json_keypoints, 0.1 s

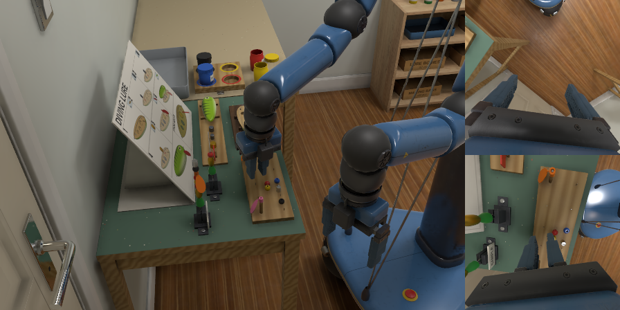R 563 54 75, 3 -14 -99, -99 -15 0, 20. L 478 376 132, 0 0 -100, -42 91 0, 94. Camera 814 897 814, -18 -77 -62, -96 26 -5
{"right": {"points": [560.0, 70.6, 194.0, 583.0, 56.8, 75.3, 543.1, 50.6, 75.1]}, "left": {"points": [478.5, 376.6, 251.8, 454.2, 427.8, 131.6, 502.6, 324.5, 131.9]}}

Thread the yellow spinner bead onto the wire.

{"right": {"points": [551.3, 72.4, 182.7, 571.1, 62.2, 63.1, 531.1, 67.3, 62.8]}, "left": {"points": [478.6, 376.5, 251.7, 454.3, 427.7, 131.6, 502.7, 324.4, 131.9]}}
